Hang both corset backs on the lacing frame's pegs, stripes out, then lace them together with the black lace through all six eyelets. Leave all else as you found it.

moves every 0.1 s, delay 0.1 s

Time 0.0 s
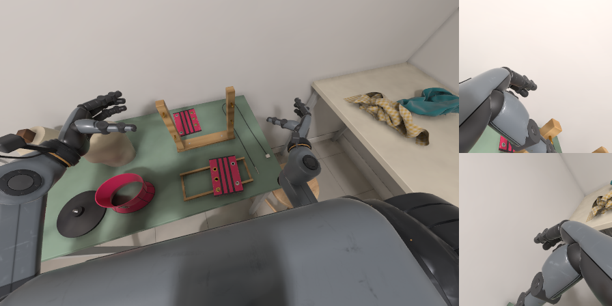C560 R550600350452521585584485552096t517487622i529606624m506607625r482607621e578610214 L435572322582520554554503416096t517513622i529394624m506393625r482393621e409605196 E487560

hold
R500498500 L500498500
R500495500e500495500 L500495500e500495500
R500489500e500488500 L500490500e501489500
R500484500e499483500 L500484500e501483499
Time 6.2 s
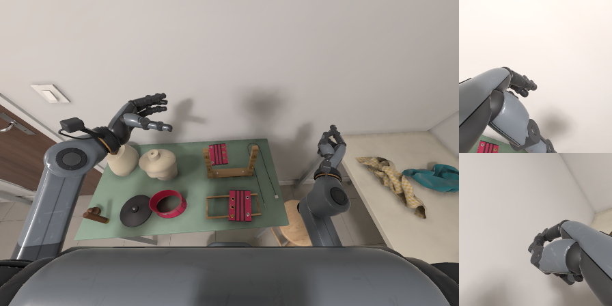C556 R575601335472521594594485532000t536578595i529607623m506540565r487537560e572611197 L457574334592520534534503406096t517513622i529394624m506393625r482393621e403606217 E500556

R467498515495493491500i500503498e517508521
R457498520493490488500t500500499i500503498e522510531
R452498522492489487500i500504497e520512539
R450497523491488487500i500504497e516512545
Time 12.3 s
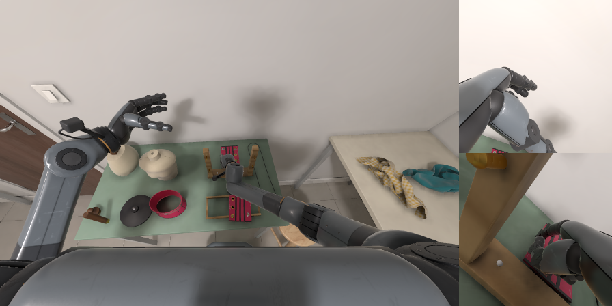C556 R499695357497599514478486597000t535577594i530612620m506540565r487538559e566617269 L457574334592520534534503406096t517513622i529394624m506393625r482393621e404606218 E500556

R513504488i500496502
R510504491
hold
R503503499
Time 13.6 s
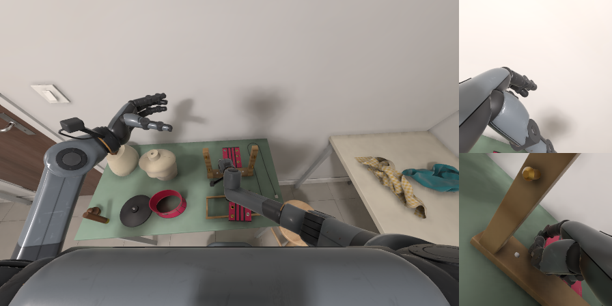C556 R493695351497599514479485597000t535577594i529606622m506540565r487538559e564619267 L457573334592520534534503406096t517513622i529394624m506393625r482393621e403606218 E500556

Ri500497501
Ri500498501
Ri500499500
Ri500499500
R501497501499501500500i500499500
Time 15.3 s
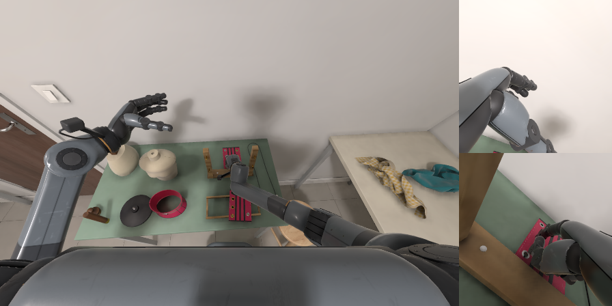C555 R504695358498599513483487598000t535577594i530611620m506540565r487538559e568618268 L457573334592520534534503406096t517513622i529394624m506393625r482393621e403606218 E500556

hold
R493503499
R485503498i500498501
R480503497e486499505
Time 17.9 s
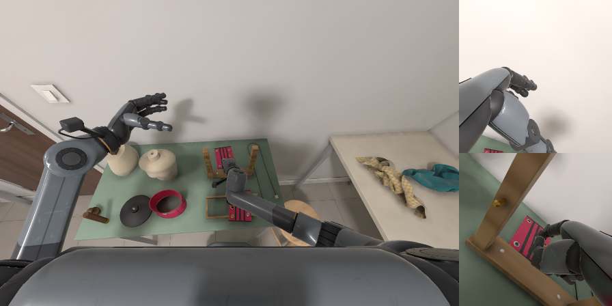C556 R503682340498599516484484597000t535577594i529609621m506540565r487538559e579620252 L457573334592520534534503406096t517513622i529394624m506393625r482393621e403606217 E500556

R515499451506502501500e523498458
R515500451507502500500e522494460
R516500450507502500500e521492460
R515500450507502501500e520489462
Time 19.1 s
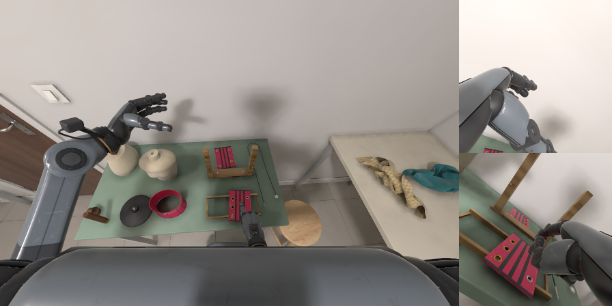C556 R520680285496591541492459591000t535577594i530610620m506540565r487538559e600608216 L457573334592520534534503406096t517513622i529394624m506393625r482393621e403606218 E500556

hold
hold
R499511499501500500500
R498521497
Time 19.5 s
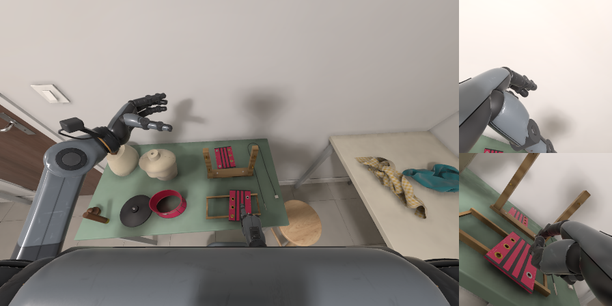C556 R520681284497591541493459591000t535577594i530610620m506540565r487538559e599609216 L457573334592520534534503406096t517513622i529394624m506393625r482393621e404606217 E500556

R497524497501500500500
R497522498
R498518499
R500514500
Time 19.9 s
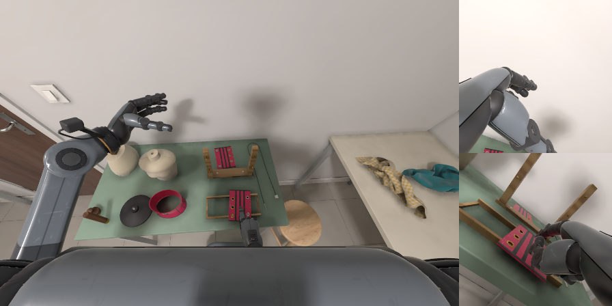C556 R519691283497591542493458590000t535577594i530610620m506540565r487538559e595612218 L457573334592520534534503406096t517513622i529394624m506393625r482393621e403606217 E500556

R500511500
R500510500
R500506500500500500500
hold
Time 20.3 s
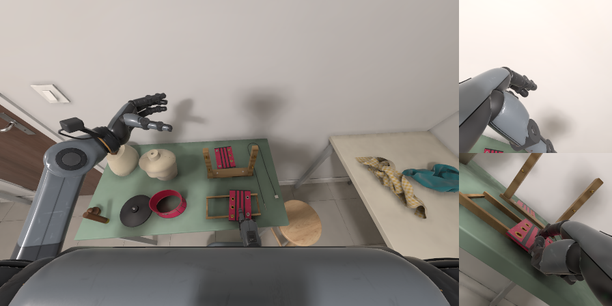C556 R519695283497591542493458590000t535577594i530610620m506540565r487538559e593613219 L457573334592520534534503406096t517513622i529394624m506393625r482393621e403606217 E500556

hold
R500501500
R500502500
R500503500
R500503500i500499501
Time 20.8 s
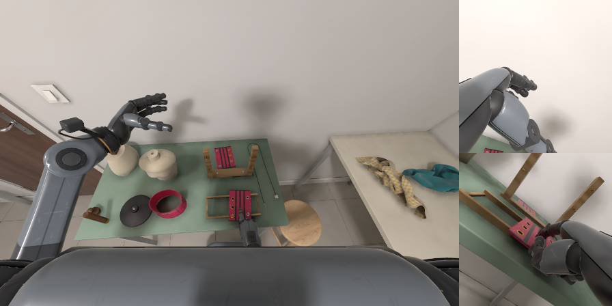C556 R519696283497590543493457590000t535577594i530611620m506540565r487538559e593613219 L457573334592520534534503406096t517513622i529394624m506393625r482393621e403606217 E500556

R500500500
hold
Ri500497501
Ri500498501
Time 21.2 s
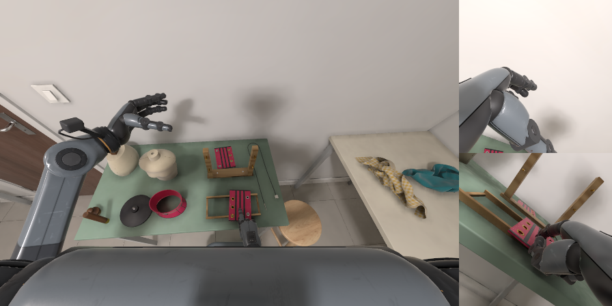C556 R519696283497590543493457590000t535577594i530611620m506540565r487538559e593613219 L457573334592520534534503406096t517513622i529394624m506393625r482393621e403606217 E500556

Ri500498501
Ri500497501
R500500501i500498501
R500501505
R500501510i500498501
R499501515i500497501
R499501517
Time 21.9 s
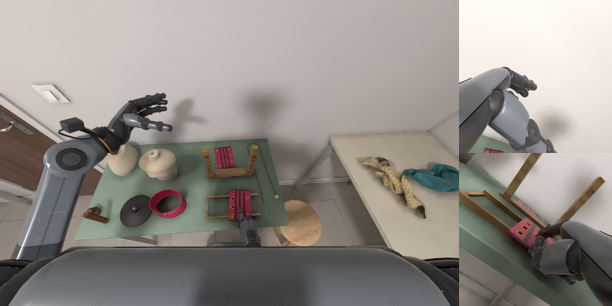C556 R519696286497590543493457590000t535577594i530611621m506540565r487538559e593614221 L457573334592520534534503406096t517513622i529394624m506393625r482393621e403606218 E500556

R499501518
R499502516i500498500
R500503513
R500505509i500497500
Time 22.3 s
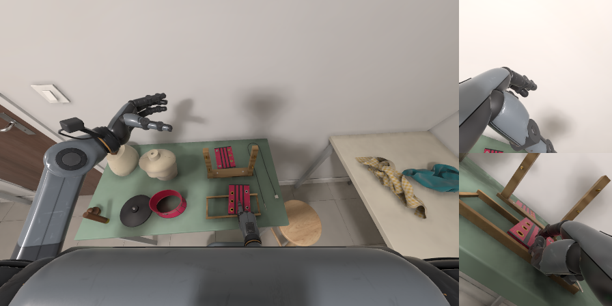C556 R518696293497590543493457590000t535578594i530611620m506540565r487538559e591615223 L457573334592520534534503406096t517513622i529394624m506393625r482393621e403606218 E500556

R500504505
hold
Rt500497503i500501500
hold
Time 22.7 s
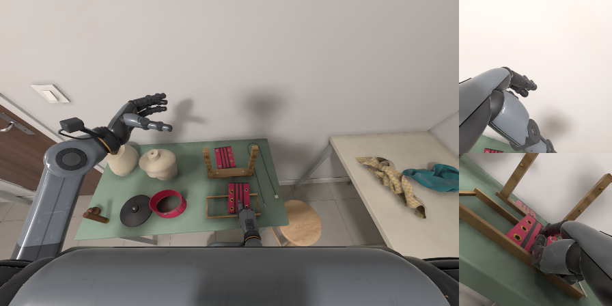C556 R518697295497590543493457590000t535579592i529609620m506540565r487538559e591616224 L457573334592520534534503406096t517513622i529394624m506393625r482393621e403606218 E500556

Rt500497504i500501501
R501494500i500500501
R502485500t500496504
R507476501t500499501
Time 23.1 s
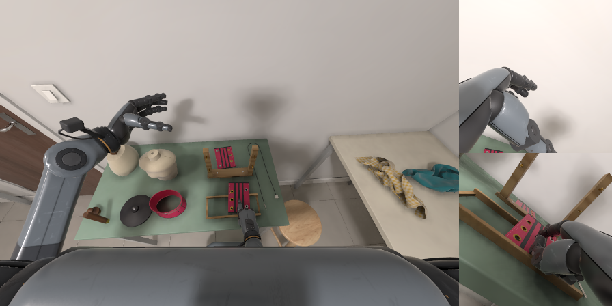C556 R519695295497591542493458590000t535577595i530610621m506540565r487538559e592614223 L457573334592520534534503406096t517513622i529394624m506393625r482393621e403606217 E500556

R516472501499501500500t500501499
R527471504497503500500
R537474508495505500500
R543479511492507501500e527477496
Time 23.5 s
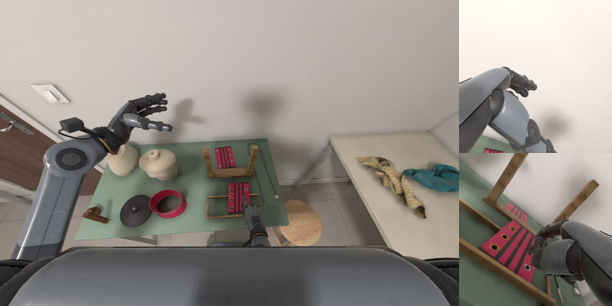C556 R527683296498592539495461592000t535577595i529610621m506540565r487538559e602607218 L457573334592520534534503406096t517513622i529394624m506393625r482393621e404606218 E500556

R545484513490509501500e525477499
R546486514489510501500e522478500
R546487513489510501500e521478502
R547487513488510501500e521477505
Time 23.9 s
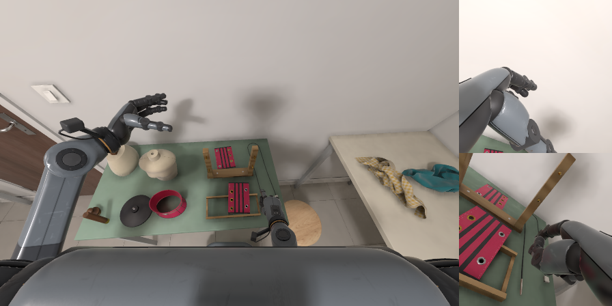C556 R547676301500597525508475597000t535577595i529610621m506540565r487538559e613597219 L457574334592520534534503406096t517513622i529394624m506393625r482393621e403607217 E500556

R547487514488510501500e521476508
R546488514488510500500e520475512
R544488513489510500500e518474514
R536490511491508501500
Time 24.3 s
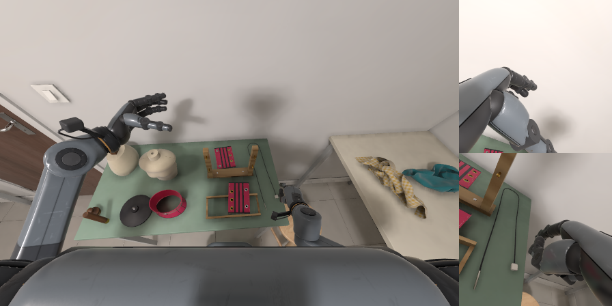C556 R567671306501600507523493597000t535577595i529610621m506540565r487538559e621586223 L457573334592520534534503406096t517513622i529394624m506393625r482393621e403606217 E500556

R526493507494506500500
R514496504497504500500
hold
hold
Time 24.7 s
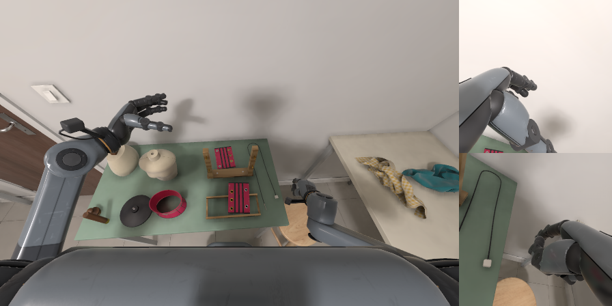C556 R576668309500600499530501595000t535577595i529610621m506540565r487538559e624581225 L457574334592520534534503406096t517513622i529394624m506393625r482393621e403606217 E500556

hold
hold
Lm500512501r501507501
Lm500543489r503532498
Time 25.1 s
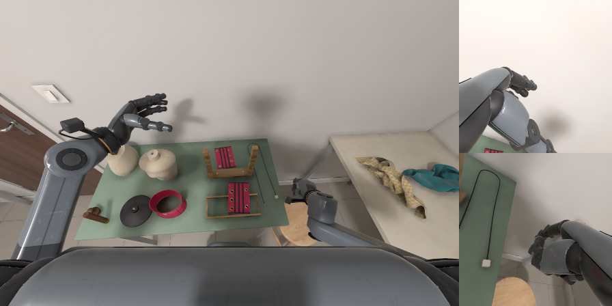C556 R576668309500600499531500595000t535577595i529610621m506540565r487538559e624581225 L457574334592520534534503406096t517513622i529394624m506395625r482394621e403606217 E500556

Li500501500m500559465r505561475
Lm500545456r504557450
Lm500521466r502532453
hold
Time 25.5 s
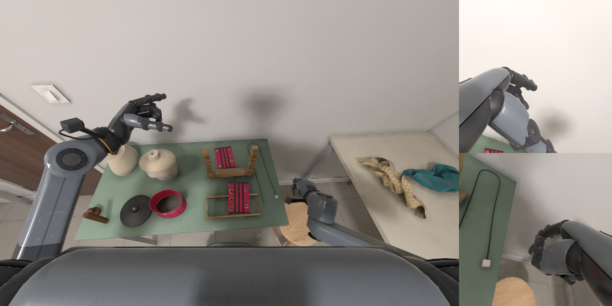C556 R576668309500600500530500595000t535577595i529610621m506540565r487538559e624582225 L457574334592520534534503406071t517513622i529395624m506455583r487460578e404606217 E500556

Lm500502493r500501492
Lm500500495r500500495
Lr500499496 B500500497
B500500485
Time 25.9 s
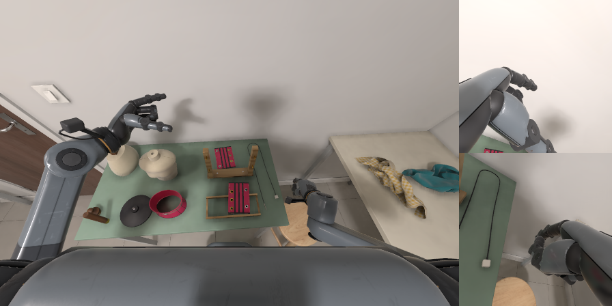C556 R576668309500600500530500595000t535577595i529610621m506540565r487538559e624582225 L457574334592520534534503406071t517513622i529395624m506456576r487460568e404606217 E500556

B500500468
R501500499 L501500500 B500500451
L503500500 B500500439
R502500499 B500500433
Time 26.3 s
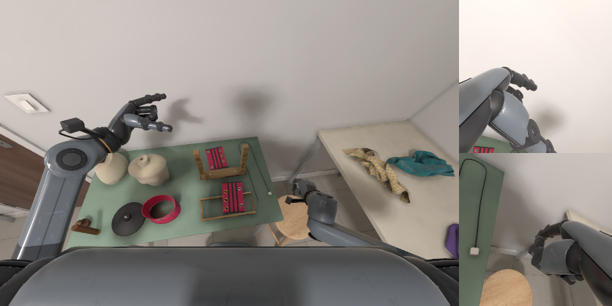C556 R577668309500600499531500595000t535577595i529610621m506540565r487538559e624581225 L457574334592520534534503406071t517513622i529395624m506456575r487460567e404606217 E500556

B500500432
L500500500 B500500436
B500500445
L499500500 B500500459
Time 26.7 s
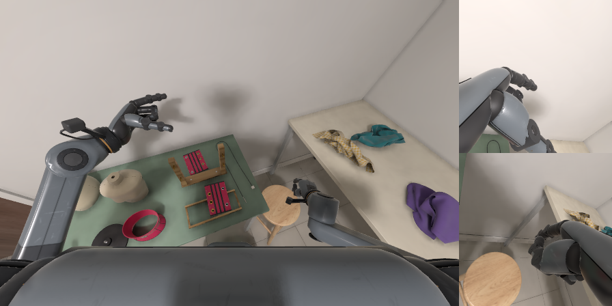C556 R577668309500600500530500595000t535577595i529610621m506540565r487538559e624581225 L458574334592520534534503406071t517513622i529395624m506456575r487460567e403607218 E500556

R499500501 B500500477
L498500500
hold
L498500499
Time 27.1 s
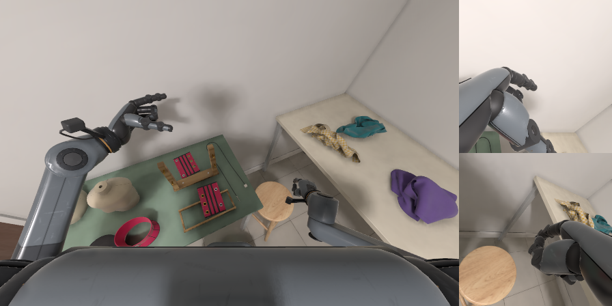C556 R576668309500600500530500595000t535577595i529610621m506540565r487538559e624581225 L457574334592520534534503406071t517513622i529395624m506456575r487460567e403606217 E500556

hold
R500500500
hold
hold
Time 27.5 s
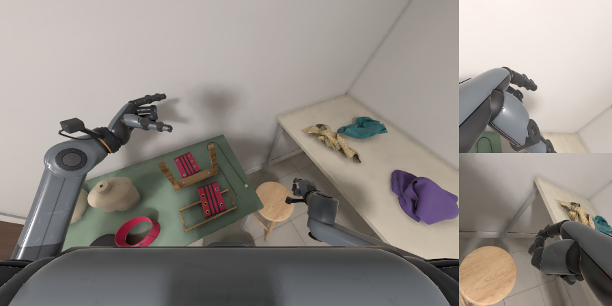C556 R576668309500600500531500595000t535577595i529610621m506540565r487538559e624581225 L457574334592520534534503406071t517513622i529395624m506456575r487460567e403606217 E500556

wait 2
L500499500500500499500
L501496501500499496500
L502491503499499491500e502502502
L502486504499498486500e502503504
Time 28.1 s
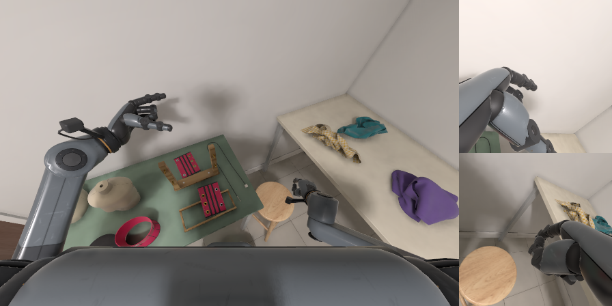C556 R576668309500600500530500595000t535577595i529610621m506540565r487538559e624581225 L457572334592516535535501406071t517513622i529395624m506456575r487460567e404607218 E500556

L502481506499498481500e504505505
L501477507498498476500e506507507
L499473507498498470500e507507507
L497470507497498465500e509509508
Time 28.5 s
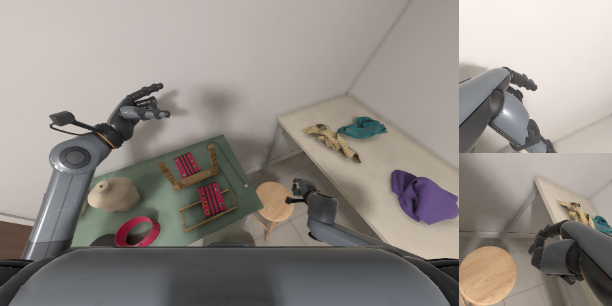C556 R576669309500600500530500595000t535577595i529610621m506540565r487538559e624582225 L458563337592488537535488407071t517513622i529395624m506456575r487460567e406610220 E500556

L494467508496499460500e510509511
L490467508496501456500e512510512
L485469509495502452500e513511513
L482472509495504449500e514510514
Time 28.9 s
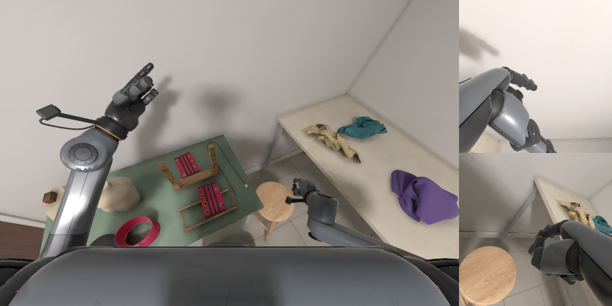C556 R576668309500600500530500595000t535577595i529610621m506540565r487538559e624581225 L454547341569439539520464409071t517513622i529395624m506456575r487460567e411614226 E500556

L479476509495507445500e515510515
L477484510495509442500e517510516
L477491510495510440500e517510517
L479498511496513438500e517509518
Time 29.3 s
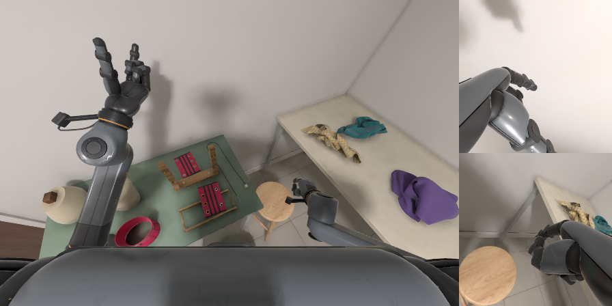C556 R576668309500600500530500595000t535577595i529610621m506540565r487538559e624581225 L442536345507409540475459412071t517513622i529395624m506456575r487460567e418618233 E500556

L483507513496514437500e518508518
L488514514497515437500e519507519
L495520514498515437500e519505519
L502524514499514438500e519505519
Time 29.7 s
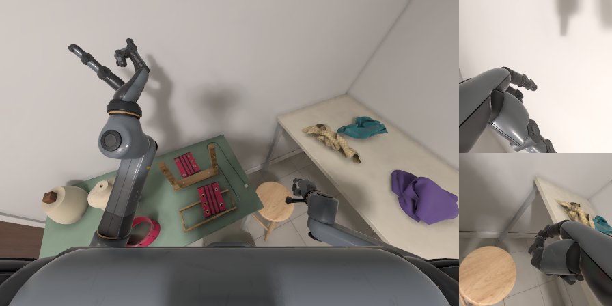C556 R576668309500600500530500595000t535577595i529610621m506540565r487538559e624581225 L433541351441438551435500424071t517513622i529395624m506456575r487460567e426621241 E500556

L510526513499513440500e519503519
L518528512499512441500e519503518
L522531510498510443500e518502516
L520539508495505447500e514501512
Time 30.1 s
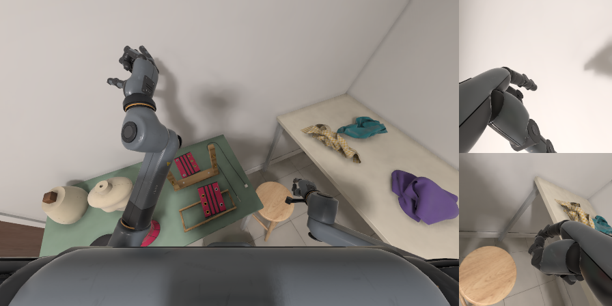C556 R576669309500600500530500595000t535577595i529610621m506540565r487538559e624582225 L438555357425503566447557437071t517513622i529395624m506456575r487460567e434622248 E500556

L514550505491499451500e510501507
L509558500489494455500e506501502
L506559495488490460500e504501499
L506555491487488465500e503500499
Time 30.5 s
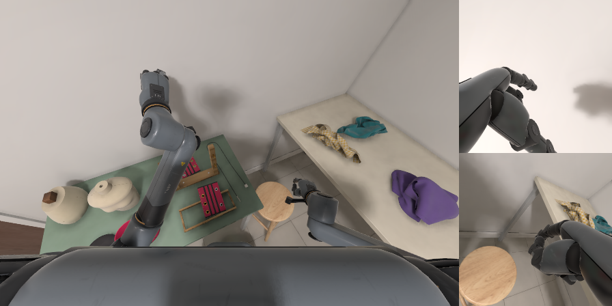C556 R576668309500600500530500595000t535577595i529610621m506540565r487538559e624581225 L444579358446559560497569428071t517513622i529395624m506456575r487460567e437623249 E500556

L507548487488487470500e503500500
L508542486489486475500e503500500
L507535486491486480500e503500500
L505528487492488484500e502500501
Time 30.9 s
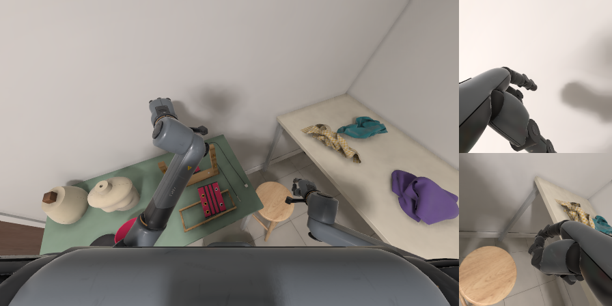C556 R576669309500600500530500595000t535577595i529610621m506540565r487538559e624581225 L448601353468586539538550422071t517513622i529395624m506456575r487460567e438623249 E500556

L504522489493490488500e502501501
L503515491495492492500e502500501
L502509494497495495500e501500501
L501505497
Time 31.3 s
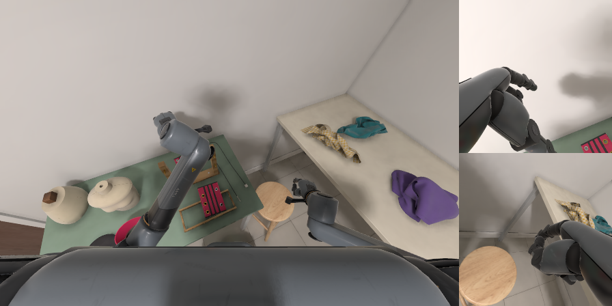C556 R576668309500600500530500595000t535577595i529610621m506540565r487538559e624582225 L450610348478593529555536425071t517513622i529395624m506456575r487460567e438623249 E500556

L500502499499499499500
L500500500
hold
hold
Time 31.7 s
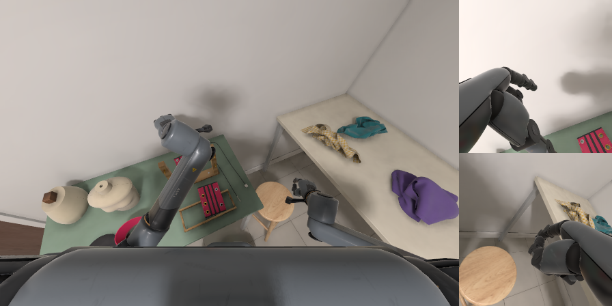C556 R576668309500600500531500595000t535577595i529610621m506540565r487538559e624581225 L450611347479594527557534425071t517513622i529395624m506456575r487460567e438623249 E500556

L498510504498500499500t500495501i499510501e492498503
L496521509496499497500t500490502i499515501e486497505
L494529513495498496500t500490501i499515497e491498504
L494533515494498495500t500489500i499513490e499499503
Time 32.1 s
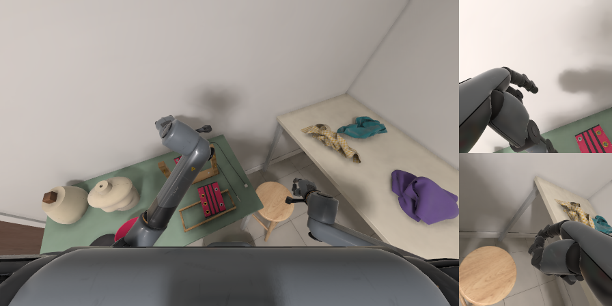C556 R576668309500600500530500595000t535577595i529610621m506540565r487538559e624581225 L449617350482596523559530425058t517506623i528407625m506456575r487460567e435622250 E500556

L495535516494498494500t500489494i499513485e503500503
L495535515494498494500t500487488i499511488e498499506
L494536514494498495500t500488485i499510494e496498508
L493535515494498495500t500489489i499509499e494497509
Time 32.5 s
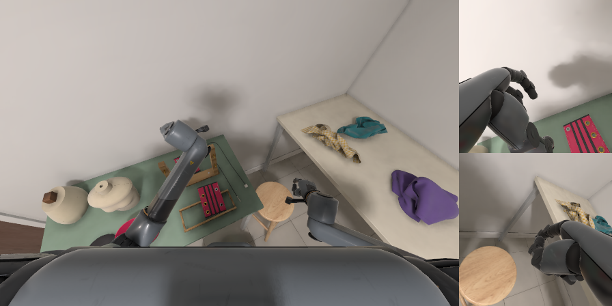C556 R576668309500600500530500595000t535577595i529610621m506540565r487538559e624581225 L447632356489598514563517424034t517490616i527424609m506456575r487460567e434622253 E500556

L493536515494498494500t500489495i500505500e496497511
L494536515494498494500t500493499i500501500e500497511
L494535515494498495500t500495499i499507498m500500498r500500499
L494534515494498495500t500501500i500502500m500500499r500501500
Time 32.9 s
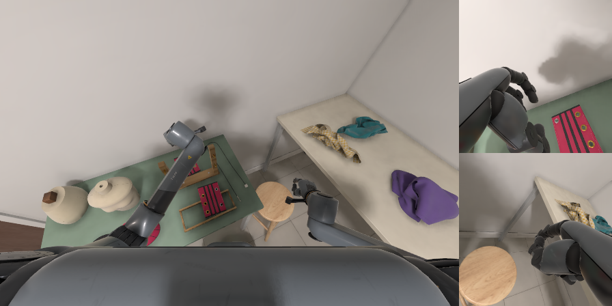C556 R577668309500600500531500595000t535577595i529610621m506540565r487538559e624581225 L445648363497600504567504425019t517479608i526430609m506456575r487460567e435620258 E500556

L494535515494498494500t500498499m500500501
L494536515494498494500t500499500i500501500m500500501
L494536515494498495500t501492498i500507497m500500498r500499498e500493519
L493534514495498495500t500499500i500500499m500500499r500499500e496491521
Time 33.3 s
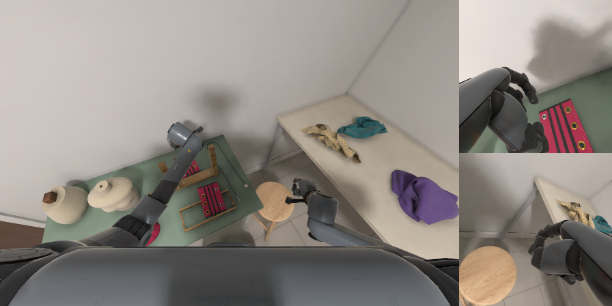C556 R576669309500600500530500595000t535577595i529610621m506540565r487538559e624582225 L442663369506600494569491428015t517477608i526434609m506456575r487460567e436618266 E500556

L494528512496498496500i500497501m500500501e495491519
L496521509497499497500t499502501r500500501e498493515
L498511505498499498500m500500501
L499503501i500499500
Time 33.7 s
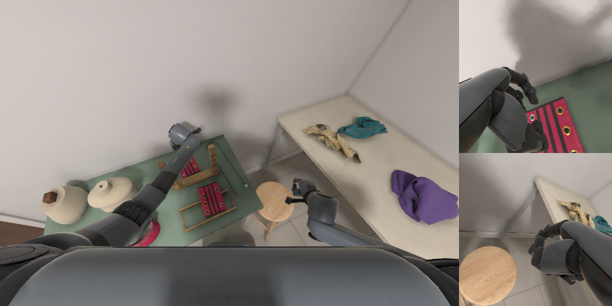C556 R576668309500600500530500595000t535577595i529610621m506540565r487538559e624581225 L440674373512599487570483430015t517476608i526433609m506456575r487459567e435615272 E500556

hold
hold
hold
hold
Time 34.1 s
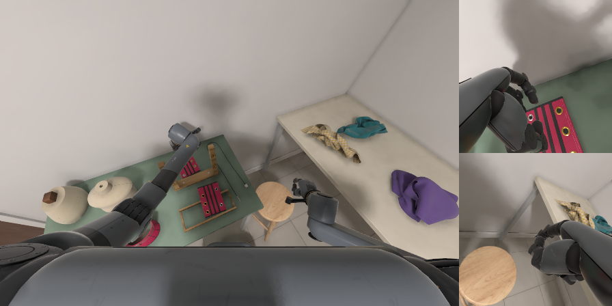C556 R576668309500600500530500595000t535577595i529610621m506540565r487538559e624581225 L440674374512598487570482431015t517476608i526432609m506456575r487459567e435615272 E500556

L497512505
L494523510
L494528513500501499500
L494528513
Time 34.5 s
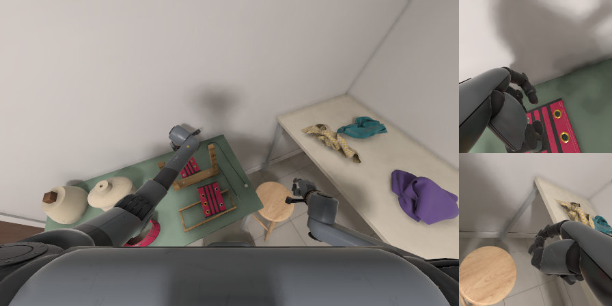C556 R576668309500600500530500595000t535577595i529610621m506540565r487538559e624581225 L438682377513598487570482431015t517476608i526432609m506456575r487459567e437612277 E500556

L496523508500500499500
L498517503500500500500
L500513501
L500512500
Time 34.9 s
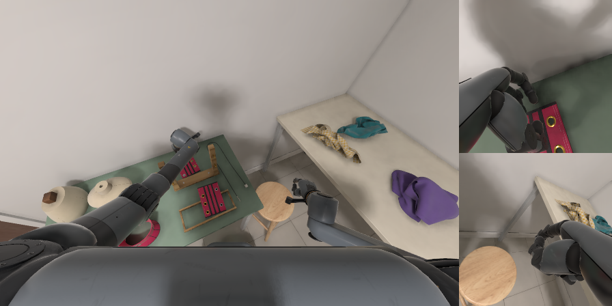C556 R576668309500600500530500595000t535577595i529610621m506540565r487538559e624581225 L437691379513598486569481430015t517476608i526432609m506456575r487459567e440609282 E500556

L500507500
L500503500
hold
hold
